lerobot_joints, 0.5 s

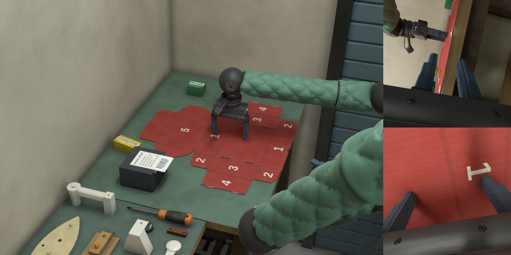R joints 29 35 -34 87 43 -94 -79, 785 -348 815, 0 0 -100, 97 25 0, 100. L joints 38 -4 -114 86 -51 -97 15, 463 -332 812, 98 -21 0, 0 0 -100, 30. Torso joints 854. Camera -6 1067 1902, 47 -69 -55, -83 -56 0
{"right_j1.pos": 28.6, "right_j2.pos": 35.0, "right_j3.pos": -34.0, "right_j4.pos": 86.9, "right_j5.pos": 43.0, "right_j6.pos": -94.0, "right_j7.pos": -78.9, "right_grip.pos": 91, "left_j1.pos": 38.1, "left_j2.pos": -4.2, "left_j3.pos": -114.3, "left_j4.pos": 85.9, "left_j5.pos": -51.1, "left_j6.pos": -97.2, "left_j7.pos": 15.1, "left_grip.pos": 27, "t1.pos": 854.2}

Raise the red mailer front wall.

{"right_j1.pos": 23.2, "right_j2.pos": 38.8, "right_j3.pos": -32.9, "right_j4.pos": 93.7, "right_j5.pos": 44.0, "right_j6.pos": -93.4, "right_j7.pos": -76.7, "right_grip.pos": 91, "left_j1.pos": 38.1, "left_j2.pos": -4.1, "left_j3.pos": -114.3, "left_j4.pos": 86.0, "left_j5.pos": -51.1, "left_j6.pos": -97.2, "left_j7.pos": 15.0, "left_grip.pos": 27, "t1.pos": 853.7}
